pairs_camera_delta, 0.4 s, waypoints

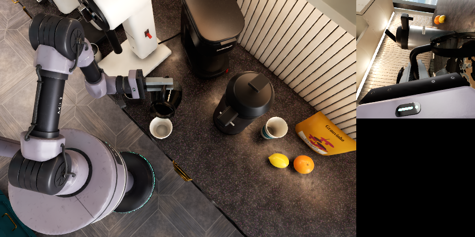R -31 -128 916, 100 -2 0, 1 57 82, 16. Camera 1083, 0 -25 -97

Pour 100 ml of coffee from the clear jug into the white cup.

position x=-2 y=+7 z=-6 rotation rx=+3.1 ry=+0.5 rz=+0.3 grip=-16
